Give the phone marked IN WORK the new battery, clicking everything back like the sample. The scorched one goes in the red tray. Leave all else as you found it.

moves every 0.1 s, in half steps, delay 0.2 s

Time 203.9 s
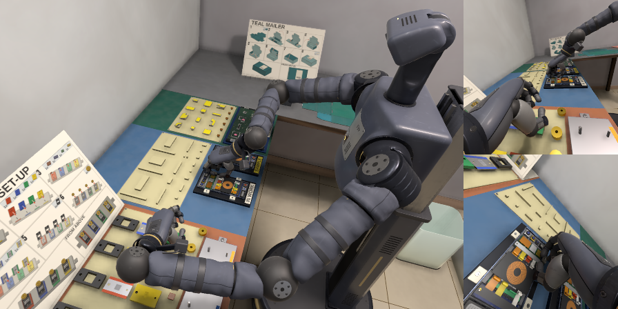C540 R507696448499600506401498516005t518533606i518561608m506544573r490541563l478540558e560646518 L485681381546578543521538410004t518466607i518439608m506457573r490460566l479461559e542663337

R501474504496506501500
R495458489493512500500r500499501e488484493
R496460479492512498500r500499501
R496472479493510500500
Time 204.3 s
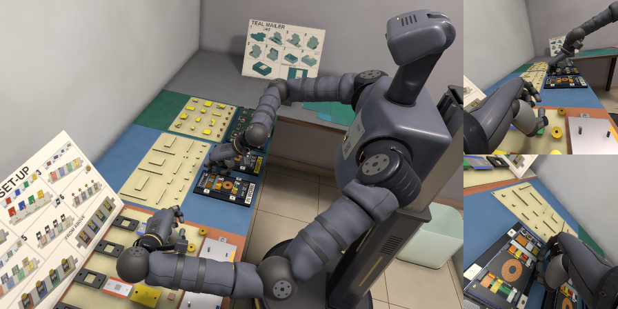C540 R507692449499600504402498519005t518533606i518561608m506544574r490541565l479539559e559644519 L485681381546578543521538410004t518466607i518439608m506457573r490460566l479461559e542663337

R497486488497506499500
hold
hold
hold
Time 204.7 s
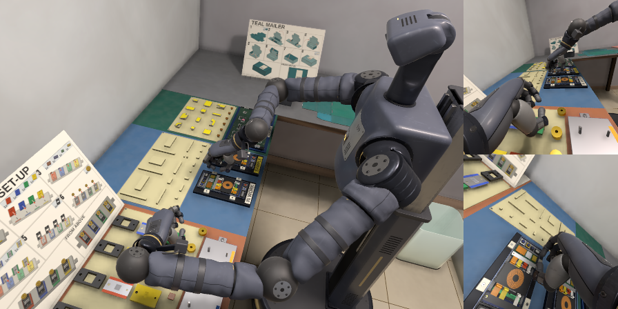C540 R506687446500600500403500525005t518533606i518561608m506544574r490540566l479539560e558643516 L485681381546578543521538410004t518466607i518439608m506457573r490460566l479461559e542663337

hold
Rt512504502i500505503m500499504r500500501
Rt534521500i497535510m499509530r499500517l500499504
Rt544538489i501563502m497551551r495527548l496507529
Rt534551475i506568486m498596531r493579546l487541544
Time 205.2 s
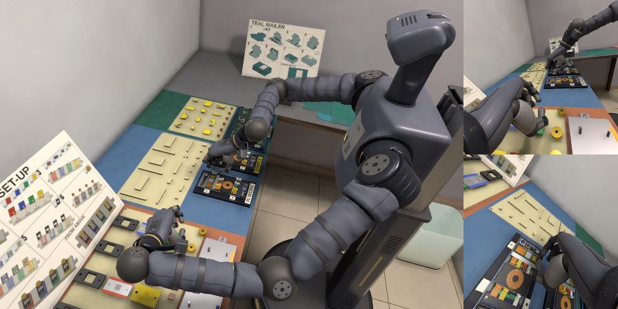C540 R506687446500600501403500525006t541544609i516583618m505546594r490539577l480538563e558643516 L485681381546578543521538410004t518466607i518439608m506457573r490460566l479461559e542663337

Rt508552467i508541483m499594498r493598514l479577523
Rt492537474i508516489r497575483l483571498
Rt495516485i505506495r500523488l496542483
Rt499499501i499492508m500501500r500503497l500512491
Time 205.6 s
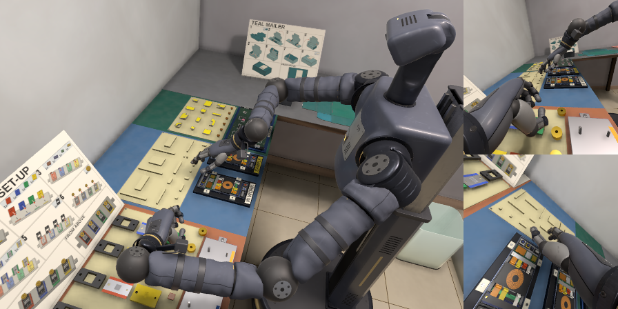C540 R506687446500600501403500525026t561601574i525638602m504647608r483638604l459613594e558643516 L485681381546578543521538410004t518466607i518439608m506457573r490460566l479461559e542663337

Rt497485511i492463524m500461518r501479513l501497503
Rt487472516i491430526m500413506r504430509l506460515
Rt475461509i495423513m502407469r507408474l515427497
Rt467459496i499449501m503441450r505432452l516432469
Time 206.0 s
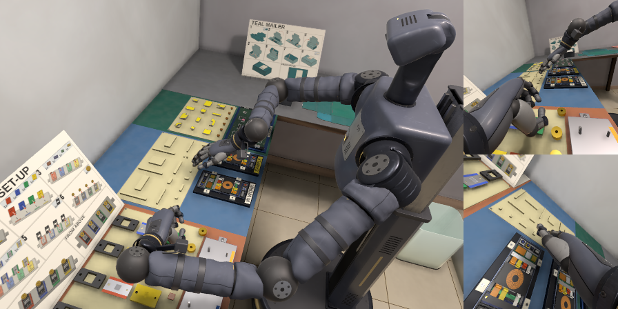C540 R506687446500600501403500525000t556588585i518603625m503603625r484608619l461607598e558643516 L485681381546578543521538410004t518466607i518439608m506457573r490460566l479461559e542663337

Rt474469493i501476496m502481463r503475454l505461460
Rt486483495i500495499l504490475
Rt494494498m500499496l504499492
R501500497t497497499i501496499l502501495
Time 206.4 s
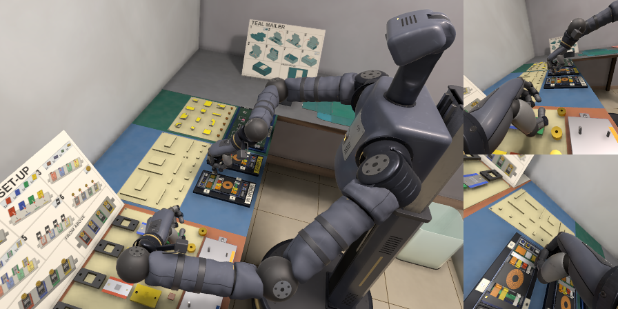C540 R506687446500600501403500525000t524547582i517552626m506544576r490540568l476538565e558643516 L485681381546578543521538410004t518466607i518439608m506457573r490460566l479461559e542663337

R498500487l501501496
R497504478t499499499
R498516475i500499500
R498526479
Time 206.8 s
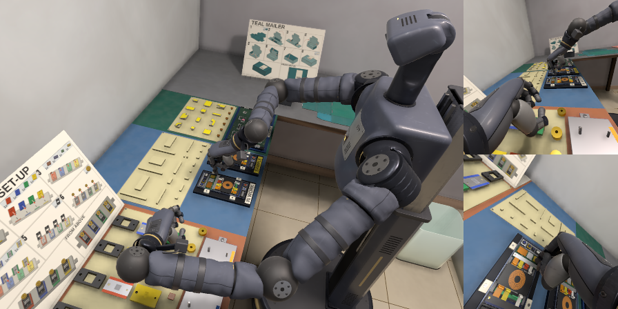C540 R506688443500600501403500525000t521544581i518548625m506543574r490540567l478538560e557643514 L485681381546578543521538410004t518466607i518439608m506457573r490460566l479461559e542663337

R501526487
R502522496
R503520501498500501500
R507528500
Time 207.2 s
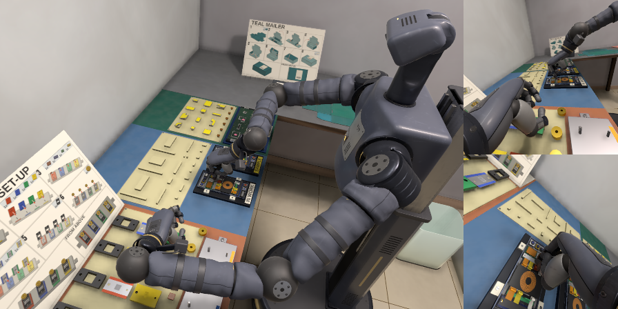C540 R506692440499600501403499525000t521544580i518546624m506543574r490540567l477538560e556646511 L485681381546578543521538410004t518466607i518439608m506457573r490460566l479461559e542663337

R509536499
R511542498e503512498
R511544498i499503501
hold
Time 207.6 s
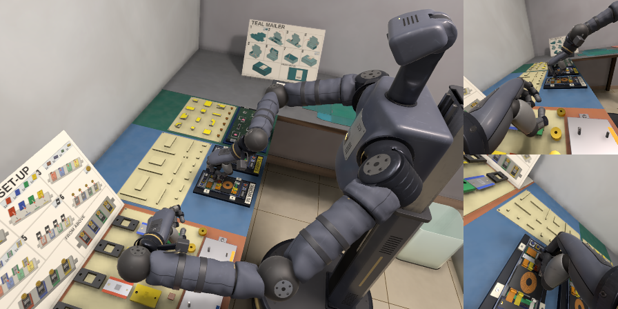C540 R506692440496600499403497525000t521544580i518545624m506543574r490540567l477538560e557646512 L485681381546578543521538410004t518466607i518439608m506457573r490460566l479461559e542663337

hold
R511532498i499504501
R511516498
R515494497i499504501
R526472495
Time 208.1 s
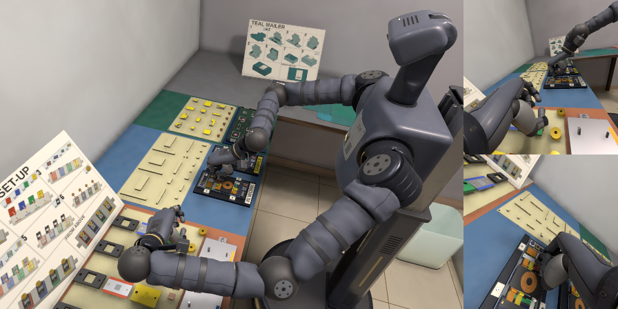C540 R506692440497600499403497525000t521544580i517547624m506543574r490540567l477538560e557646512 L485681381546578543521538410004t518466607i518439608m506457573r490460566l479461559e542663337

R542472491
R552494487i500502501e501502497
R535516491i500501500
R512526497
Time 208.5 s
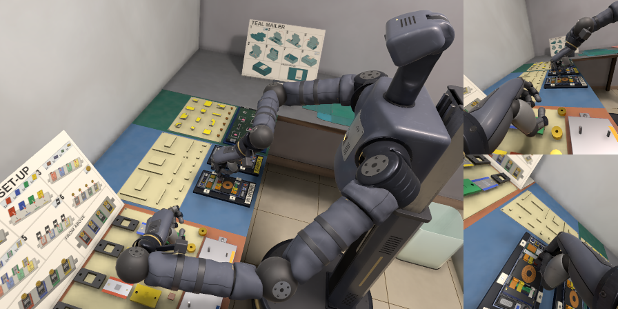C540 R513689438499600500403499525000t521544580i517547624m506543574r490540567l477538560e556646511 L485681381546578543521538410004t518466607i518439608m506457573r490460566l479461559e542663337

R503526501
R503522501i500498500
R506528498i500501501
R509534499
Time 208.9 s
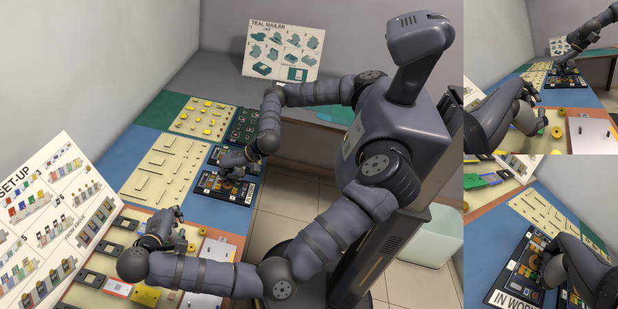C540 R516692438498600500403499525000t521544580i518546624m506543574r490540567l477538560e557648511 L485681381546578543521538410004t518466607i518439608m506457573r490460566l479461559e542663337

R509534499i500501500
Ri499503501
hold
Ri499504501
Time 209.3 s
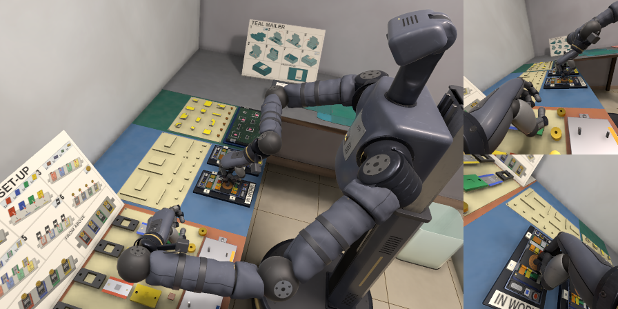C540 R516692438497600499403497525000t521544580i518546624m506543574r490540567l477538560e558648511 L485681381546578543521538410004t518466607i518439608m506457573r490460566l479461559e542663337

hold
hold
R507518500
R509504499
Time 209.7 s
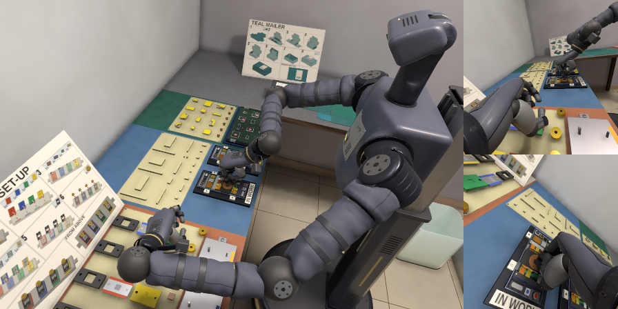C540 R516692437497600499403497525000t521544580i518546624m506543574r490540567l477538560e558649511 L485681381546578543521538410004t518466607i518439608m506457573r490460566l479461559e542663337

R524486496i499504501
R540472492i499504501e494488494
R543484488i500503501
R538510489i500502501
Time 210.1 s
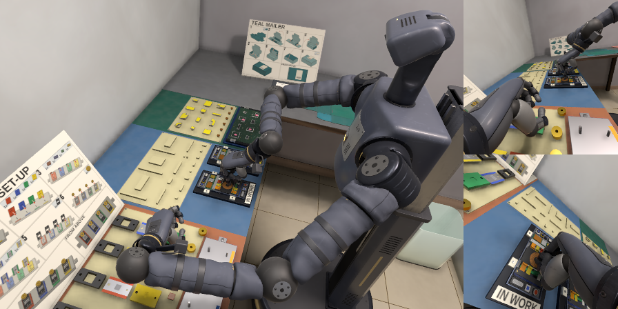C540 R520690437499600500403500525000t521544580i517547624m506543574r490540567l477538560e557648511 L485682381546578543521538410004t518466607i518439608m506457573r490460566l479461559e542663337

R523524494
R506524498i500501500
R504524499
R507526500i499500500
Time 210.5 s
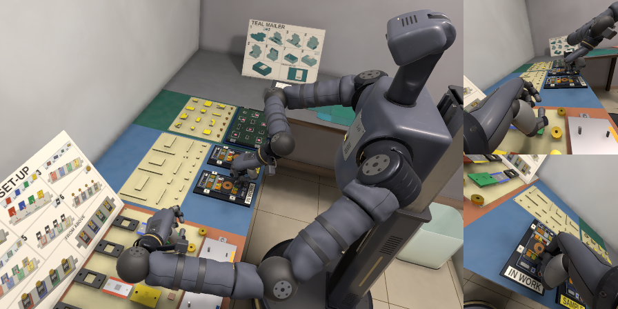C540 R526692435499600500403499525000t521544580i517549625m506543574r490540567l477538560e558650510 L485681380546578543521538410004t518466607i518439608m506457573r490460566l479461559e542663337

R511534498i499502501
R511542498i499501501
Ri499500500
Ri500501500
